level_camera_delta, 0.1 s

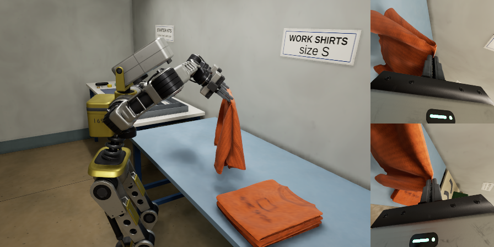R 198 292 1131, 80 59 -6, 59 -80 -4, 3. L 212 293 1344, 80 59 -6, 59 -80 -4, 4. Base. Camera 724, 1 34 94, 100 -2 0

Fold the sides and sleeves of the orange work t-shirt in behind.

R508499493500495495497 L499500493500496495496 B500500500
